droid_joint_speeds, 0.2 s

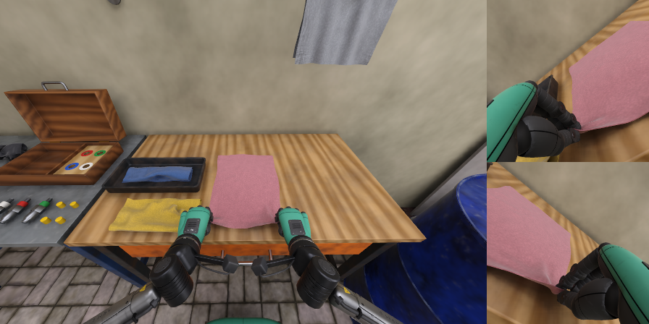R joints 1 44 -45 136 -33 -66 68, 398 -117 829, 45 0 -89, 89 1 45, 0, tips 16 46 124, 24 53 126, 4 48 125, -13 47 121, -28 49 109. L joints 2 43 -46 137 -31 -69 68, 398 111 834, 43 0 -90, -90 -1 -43, 0, tips 17 -44 125, 23 -54 127, 7 -46 125, -13 -47 122, -28 -49 110. Torso joints 250. Base. Head 0 34. Camera 140 0 1310, 75 0 -66, 0 -100 0

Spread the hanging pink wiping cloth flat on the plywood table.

[-0.04, 0.01, -0.01, -0.01, 0.08, -0.06, -0.05, 1.00, 0.000, 0.000, 0.000, 0.000, 0.000, 0.000, 0.000, 0.000, 0.000, 0.000, 0.000, 0.000, 0.000, 0.000, 0.000, -0.08, 0.05, 0.00, 0.01, 0.02, 0.01, 0.03, 1.00, 0.000, 0.000, 0.000, 0.000, 0.000, 0.000, 0.000, 0.000, 0.000, 0.000, 0.000, 0.000, 0.000, 0.000, 0.000, 0.000, 0.000, 0.000, 0.00, 0.00, 0.00]
